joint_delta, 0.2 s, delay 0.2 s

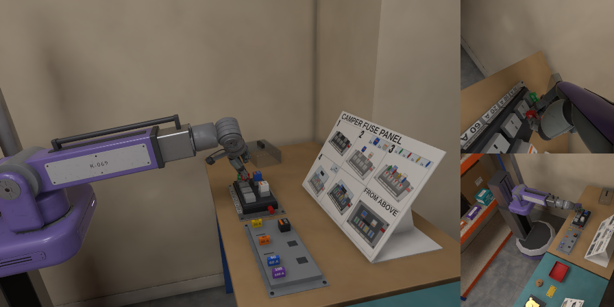R joints 5 94 67 39 -79 -106, 656 59 99, 38 -1 -92, 0 100 -2, 5, tips 15 38 122, 23 58 122, 7 58 123, -8 28 64, -17 31 56. Torso joints 600. Base. Camera 440 -820 530, 18 92 -36, 97 -23 -9

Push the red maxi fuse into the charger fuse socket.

R478490501502519509495t501512495i499495499m499493497r500500498l500500502 B500500500
